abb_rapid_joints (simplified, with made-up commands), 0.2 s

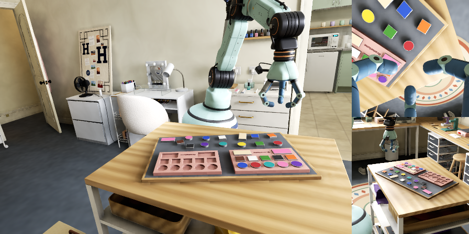R joints 57 19 88 9 68 -89, 278 -418 154, 0 1 -100, 88 48 0, 40, tips 0 -28 133, 24 14 132, -24 14 132. Torso joints 235. Base. Camera 287 -1187 384, -44 84 -33, 89 44 -9
MoveAbsJ [57.2,19.1,88.1,8.8,68.2,-89.0], v10, fine, tool0;
g_MoveTo 40.2;
Set_thumb [0.0,-28.1,132.5];
Set_index [24.5,13.8,132.3];
Set_middle [-24.5,13.8,132.3];
Set_torso [235.3];
Set_base [0.0,0.0,0.0];

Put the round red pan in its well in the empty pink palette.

MoveAbsJ [56.9,19.8,90.1,8.8,65.0,-89.0], v40, fine, tool0;
g_MoveTo 40.7;
Set_thumb [0.0,-27.8,132.3];
Set_index [24.1,14.2,132.6];
Set_middle [-24.1,14.2,132.6];
Set_base [0.0,0.1,0.0];
